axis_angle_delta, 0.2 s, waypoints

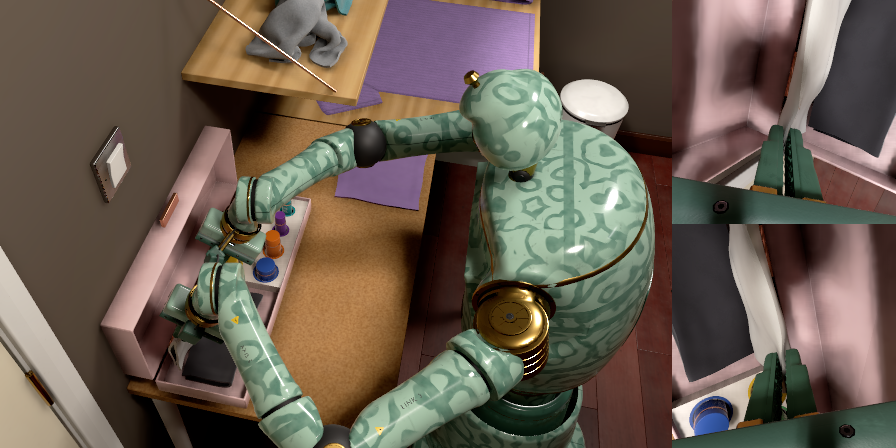R 646 115 136, 46 8 -88, 89 2 47, 6. L 644 267 136, 47 -6 -88, -88 0 -47, 4. Base. Camera 275 775 1113, 13 -63 -76, -98 -22 2

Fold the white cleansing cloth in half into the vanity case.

right position: 0.0 0.0 0.0; gripper: 0.7
left position: 0.0 0.0 0.0; rotation: 0.03 -1.00 -0.02 0.1; gripper: 0.1
base: 0.0 0.0 0.0
